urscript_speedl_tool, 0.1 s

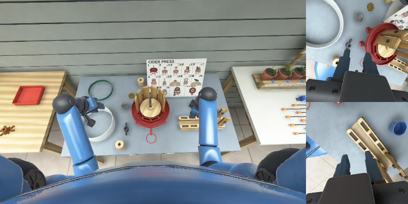R 233 788 357, -4 100 6, 48 -3 88, 34. L -275 681 338, 20 90 38, 89 -33 31, 30. Base. Camera 1029, 0 88 48, 100 0 0

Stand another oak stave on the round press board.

speedl(in_tool([-0.211, 0.090, 0.054, 0.03, -0.05, -0.70]), a=5) # right
rq_move(163) # right
speedl(in_tool([0.000, 0.000, 0.000, 0.00, 0.00, 0.00]), a=5) # left
rq_move(175) # left
set_base([0.000, 0.000, 0.00])
